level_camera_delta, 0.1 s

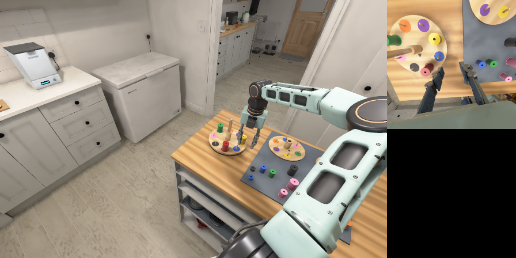R 254 583 578, 0 100 0, 88 0 -47, 49. Base. Camera 1581, 0 65 76, 100 0 0

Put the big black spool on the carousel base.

R545504478500500500500 B500500500
